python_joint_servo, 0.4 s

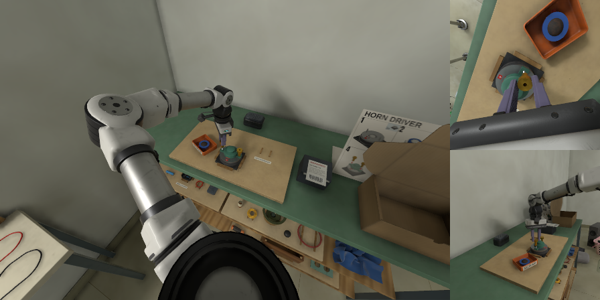R joints -48 109 108 93 72 72 -149, 787 43 902, 1 1 -100, 94 34 1, 26. Torso joints 643. Base. Camera 249 4 1433, 67 3 -74, 5 -100 0
arm.servo_j([-0.834, 1.894, 1.891, 1.624, 1.260, 1.250, -2.601])
arm.gripper.move(0.026)
torso.move(0.643)
base.move(0.000, 0.000, 0.000)

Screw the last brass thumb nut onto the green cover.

arm.servo_j([-0.833, 1.886, 1.899, 1.626, 1.269, 1.242, -2.603])
arm.gripper.move(0.020)
